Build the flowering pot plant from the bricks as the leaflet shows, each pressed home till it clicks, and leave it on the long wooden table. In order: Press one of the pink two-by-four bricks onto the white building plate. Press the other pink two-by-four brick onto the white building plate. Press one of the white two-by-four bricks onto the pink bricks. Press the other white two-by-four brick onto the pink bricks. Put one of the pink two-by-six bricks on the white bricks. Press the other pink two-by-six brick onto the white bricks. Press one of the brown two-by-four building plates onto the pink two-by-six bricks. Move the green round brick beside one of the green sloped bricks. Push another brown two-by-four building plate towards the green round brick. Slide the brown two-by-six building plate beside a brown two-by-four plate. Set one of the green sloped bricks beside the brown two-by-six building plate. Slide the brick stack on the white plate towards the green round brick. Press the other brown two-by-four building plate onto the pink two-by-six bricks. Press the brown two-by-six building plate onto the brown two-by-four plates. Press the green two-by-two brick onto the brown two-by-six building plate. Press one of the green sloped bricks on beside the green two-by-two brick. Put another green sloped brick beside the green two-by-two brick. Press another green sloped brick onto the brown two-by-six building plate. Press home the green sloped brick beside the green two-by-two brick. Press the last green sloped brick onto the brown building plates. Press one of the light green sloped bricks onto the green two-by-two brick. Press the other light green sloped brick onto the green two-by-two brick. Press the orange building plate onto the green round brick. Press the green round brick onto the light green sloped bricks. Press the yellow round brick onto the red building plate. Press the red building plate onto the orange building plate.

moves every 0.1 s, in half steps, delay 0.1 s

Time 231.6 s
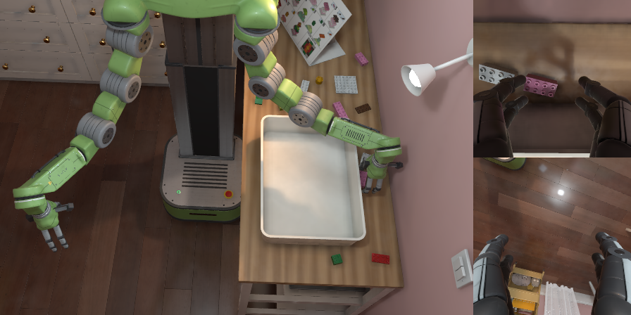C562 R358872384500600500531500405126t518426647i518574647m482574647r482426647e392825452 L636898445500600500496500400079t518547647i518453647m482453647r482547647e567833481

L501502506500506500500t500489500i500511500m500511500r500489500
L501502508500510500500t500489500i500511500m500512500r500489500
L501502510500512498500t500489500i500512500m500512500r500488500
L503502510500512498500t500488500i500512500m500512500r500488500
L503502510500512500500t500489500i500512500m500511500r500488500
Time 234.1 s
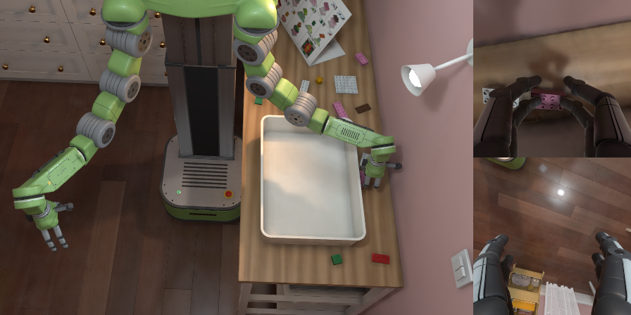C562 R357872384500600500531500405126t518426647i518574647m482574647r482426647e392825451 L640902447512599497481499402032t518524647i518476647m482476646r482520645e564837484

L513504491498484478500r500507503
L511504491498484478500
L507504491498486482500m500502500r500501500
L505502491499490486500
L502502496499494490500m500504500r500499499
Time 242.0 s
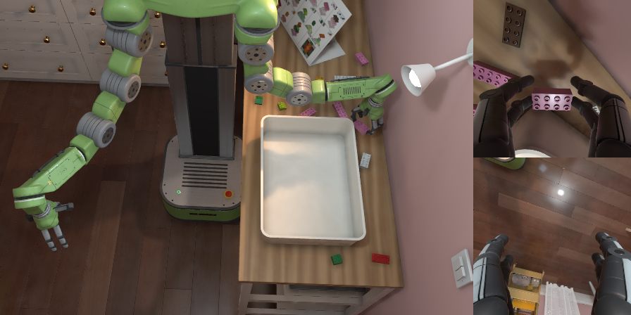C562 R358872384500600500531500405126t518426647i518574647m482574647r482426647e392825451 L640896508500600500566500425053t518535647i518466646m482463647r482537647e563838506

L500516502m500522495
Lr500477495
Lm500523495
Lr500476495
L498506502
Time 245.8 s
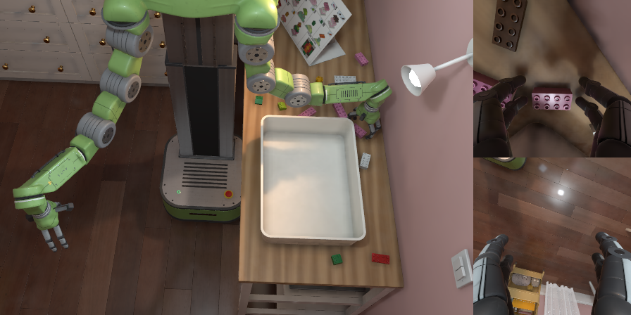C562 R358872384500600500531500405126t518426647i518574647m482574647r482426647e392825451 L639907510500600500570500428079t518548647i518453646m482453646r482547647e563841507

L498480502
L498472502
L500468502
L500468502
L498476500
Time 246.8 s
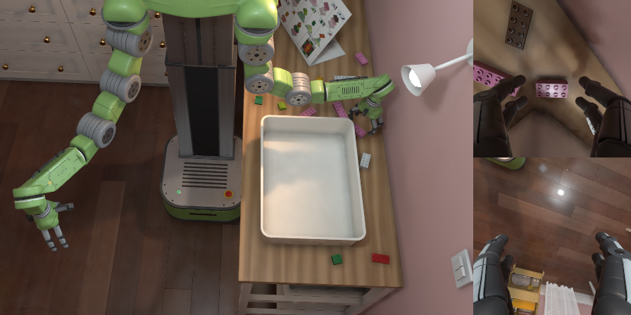C562 R358872384500600500531500405126t518426647i518574647m482574647r482426647e392825451 L639898510500600500570500428079t518548647i518453646m482453646r482547647e562839507

L483492486487502513500
L476492478482500518500
L474498478480500520500
L480502484483500516500
L489500493491500509500
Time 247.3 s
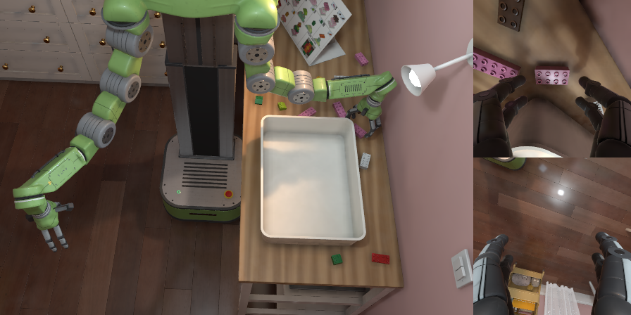C562 R358872384500600500531500405126t518426647i518574647m482574647r482426647e392825451 L635897505489599489569500428079t518548647i518453646m482453646r482547647e565837508

hold
L500498502
hold
L498510500
L498528500502500500500
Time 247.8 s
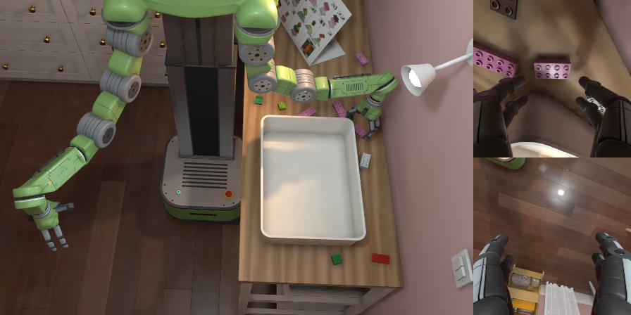C562 R358872384500600500531500405126t518426647i518574647m482574647r482426647e392825451 L633897504485598485569500428079t518548647i518453646m482453646r482547647e566836508

L498536500t500494500i500506500m500506500r500495500
L498534500t500489500i500511500m500511500r500489500
L500524502t500496500i500506500m500506500r500494500
L500514502t500487498i500519497m500520497r500480497
L498506502t500497500i500503500m500503500r500497500
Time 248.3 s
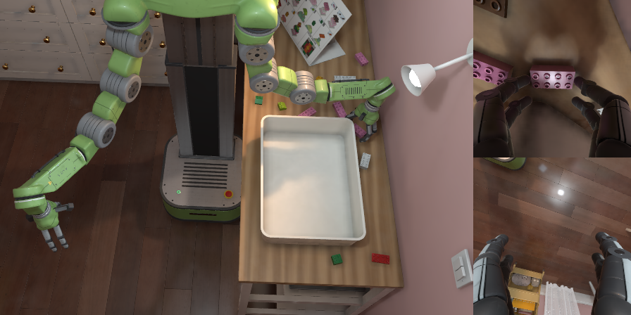C562 R358872384500600500531500405126t518426647i518574647m482574647r482426647e392825451 L633906504485598486569501428063t518540647i518461646m482461646r482539647e566838508

Lt500494499i500509499m500508499r500492499
Lt500486497i500520496m500514497r500486497
Lt500483497i500523496m500518496r500482496
Lt500488498i500517497m500508498r500492498
Lt500492499i500512499m500495502r500505501
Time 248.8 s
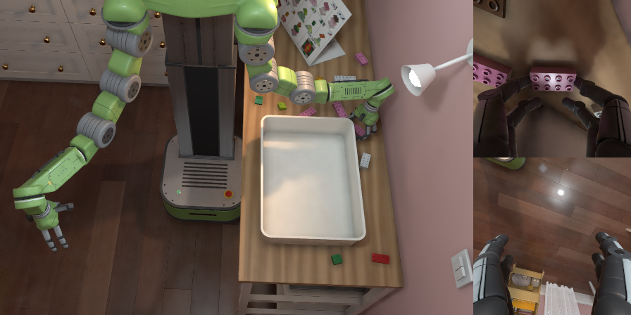C562 R358872384500600500531500405126t518426647i518574647m482574647r482426647e392825451 L633906504485598486569500428058t518538646i518463646m482482643r482519643e566838508

Lt500495499i500508499m500488503r500511502
Lt500497500i500505500m500488503r500512503
L500498502t500498500i500504500m500491502r500510502
L500492500t500498500i500502500m500493501r500507501
L500484500t500499500i500501500m500495500r500505500
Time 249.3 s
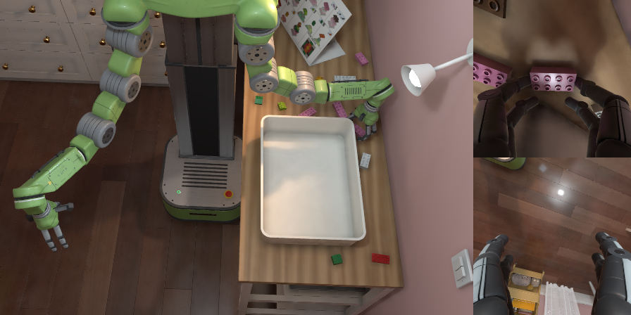C562 R358872384500600500531500405126t518426647i518574647m482574647r482426647e392825451 L633906504485598486569500428060t518539646i518463646m482469646r482531646e566838508

L500474502t500497500i500503500m500498500r500501500
L500464502t500494499i500508499m500505499r500495499
L498460502t500490499i500514498m500511498r500489498
L498468502i500515497m500511498r500490498
L498484502t500489499i500515498r500493499
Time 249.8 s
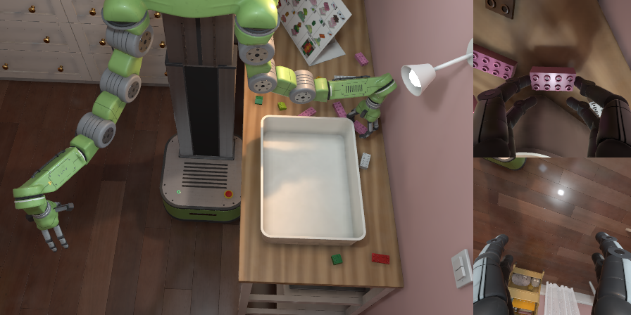C562 R358872384500600500531500405126t518426647i518574647m482574647r482426647e392825451 L633898504485598486569500428059t518538646i518463646m482472645r482528645e566836508

L500494502t500491500i500511499m500500501r500500501
Lt500493499i500509499m500496501r500504501
Lt500495499i500508499m500494501r500506501
Lt500496499i500506499m500494501r500506501 B497500500
Lt500497500i500505500m500495501r500505501 B488500501
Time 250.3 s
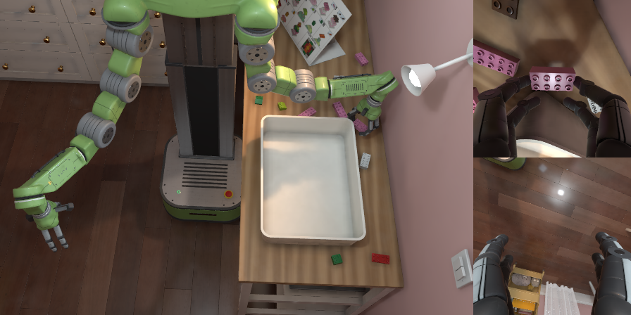C562 R358872384500600500531500405126t518426647i518574647m482574647r482426647e392825451 L633897504485598486569500428059t518538647i518462647m482473645r482527645e566836508

Lm500496501r500504501 B475500501
Li500504500 B462501501
Lm500498500r500502500 B451501501
Lt500497500m500498500 B443500501
B438500502
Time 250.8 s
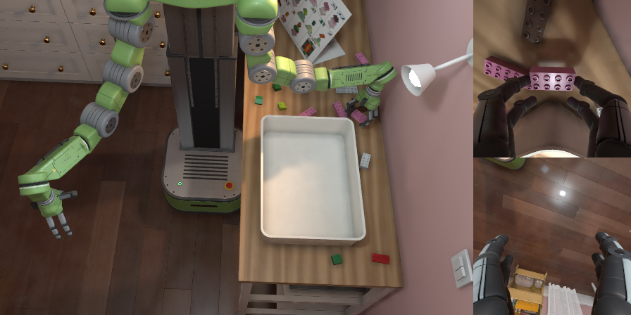C562 R359873398500600500532500405126t518426647i518574647m482574647r482426647e393825467 L634897519485598486569500428060t518538647i518462647m482467647r482533646e567836524

Lt500496499i500506499m500501500r500499500 B436501502
Lt500495499i500508499m500503500r500497500 B437501502
Lt500494499 B442501501
B449500501
Lt500496500i500506500m500500499r500500499 B458500501
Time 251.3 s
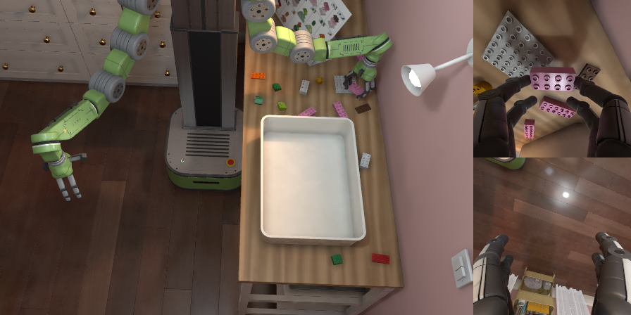C562 R361872432500600500532500405126t518426647i518574647m482574647r482426647e395825499 L636897554485598486570500428060t518538647i518462647m482468647r482532646e568836557

Lm500499500r500501500 B468500501
Lt500497500i500505499m500498500r500502500 B481501500
Lm500498500r500503500
Li500504499m500498500r500502500
hold
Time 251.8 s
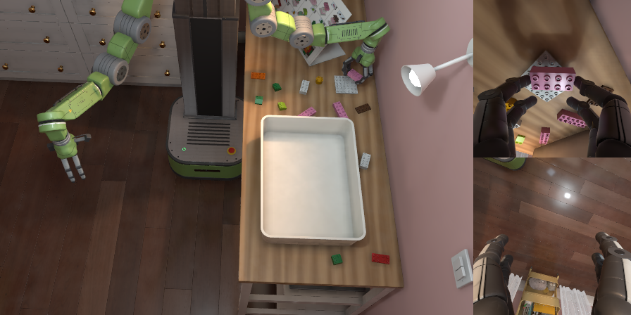C562 R362871447500600499532499405126t518426647i518574647m482574647r482426647e396825513 L636897570485598485570500428060t518538647i518462647m482468646r482532646e569836572

Lt500495499i500507499m500501500r500498500
Li500509499m500503500r500497500
Lt500494499r500497500
Lt500495500i500507500
Lt500496500i500506500m500499500r500501500
